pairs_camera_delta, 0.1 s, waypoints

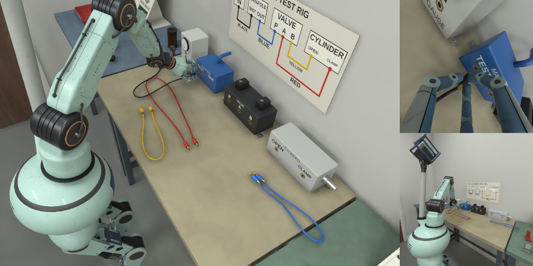R -38 -282 1455, 57 13 81, 78 20 -59, 13, tips 0 -15 145, 10 6 144, -14 9 146. Base. Camera 924, 2 -68 -73

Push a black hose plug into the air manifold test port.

position x=+6 y=-6 z=+3 rotation rx=+0.2 ry=+0.5 rz=-0.2 grip=-13 thumb thumb_x=+0 thumb_y=+3 thumb_z=-1 index index_x=+0 index_y=+0 index_z=+0 middle middle_x=+3 middle_y=-4 middle_z=-2 | base forward=+0 left=+0 turn_left=+0.0
